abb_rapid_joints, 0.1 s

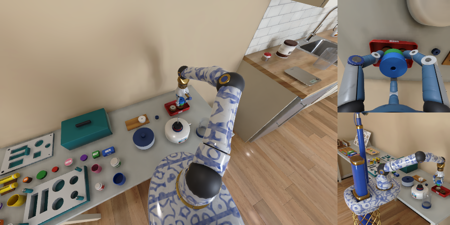R joints 44 63 52 81 -52 62 -56, 597 -138 126, 1 0 -100, 30 95 1, 49, tips 0 -32 146, 27 16 146, -29 17 146. Torso joints 573. Base. Head -17 53. Camera 12 129 829, 58 -17 -80, -29 -96 0
MoveAbsJ [44.5,62.5,51.9,80.5,-52.0,61.6,-55.8], vmax, fine, tool0;
g_MoveTo 49.1;
Set_thumb [0.0,-32.5,146.4];
Set_index [27.3,15.6,146.5];
Set_middle [-29.1,16.9,146.3];
Set_torso [572.6];
Set_base [0.0,0.0,0.0];
Set_head [-16.7,52.7];

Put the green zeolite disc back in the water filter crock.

MoveAbsJ [48.8,55.4,54.7,91.3,-50.0,60.3,-52.2], vmax, fine, tool0;
g_MoveTo 34.2;
Set_thumb [0.0,-21.2,142.8];
Set_index [13.9,8.1,141.3];
Set_middle [-14.7,8.3,141.1];
Set_torso [573.8];
Set_base [-0.1,0.1,0.0];
